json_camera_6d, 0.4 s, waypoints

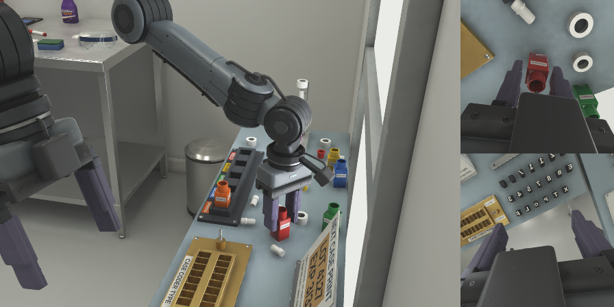R -162 94 497, 29 91 28, -49 39 -78, 94. L 98 126 938, -1 89 46, 83 -25 50, 42. Base. Camera 586, 1 -89 -46
{"right": {"position": [-0.162, 0.094, 0.497], "rotation": [0.822, -0.088, -0.562, -0.489, 0.394, -0.778], "gripper": 0.094}, "left": {"position": [0.098, 0.126, 0.938], "rotation": [-0.558, -0.388, 0.733, 0.830, -0.250, 0.499], "gripper": 0.042}, "base": [0.000, 0.000, 0.000]}

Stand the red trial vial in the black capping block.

{"right": {"position": [-0.162, 0.094, 0.497], "rotation": [0.822, -0.088, -0.562, -0.489, 0.395, -0.778], "gripper": 0.094}, "left": {"position": [0.098, 0.129, 0.940], "rotation": [-0.558, -0.387, 0.734, 0.830, -0.250, 0.498], "gripper": 0.022}, "base": [0.000, 0.000, 0.000]}
